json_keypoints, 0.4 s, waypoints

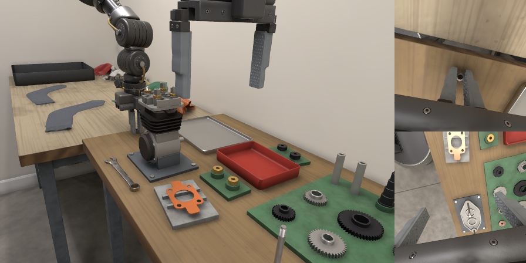R 442 -299 266, 0 0 -100, 100 6 0, 110. L 482 212 14, 0 0 -100, 100 6 0, 12. Base. Camera 235 -590 339, 47 80 -37, 87 -49 3
{"right": {"points": [441.6, -299.0, 386.2, 377.0, -302.6, 266.1, 506.7, -294.7, 266.4]}, "left": {"points": [482.3, 211.6, 134.3, 497.9, 212.7, 14.2, 465.9, 210.7, 14.3]}, "base": [0.0, 0.0, 0.000]}

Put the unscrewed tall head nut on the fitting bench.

{"right": {"points": [441.6, -298.8, 386.4, 377.0, -302.5, 266.3, 506.8, -294.5, 266.6]}, "left": {"points": [482.6, 211.9, 134.0, 505.3, 213.3, 14.0, 459.4, 210.4, 14.1]}, "base": [-0.1, 0.0, 0.000]}
